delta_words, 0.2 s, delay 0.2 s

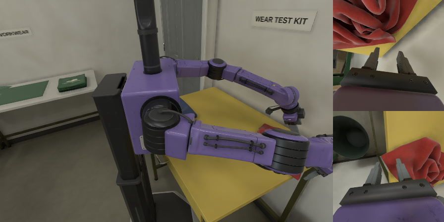R 512 632 471, -13 95 28, -49 -31 81, 42. L 597 567 676, 50 87 1, 55 -32 77, 50. Base. Camera 1502, -4 53 85, 100 8 0

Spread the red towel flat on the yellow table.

R left 1 down 14 away 3 tipaway 0 close 1 L right 0 tipaway 0 B500500500
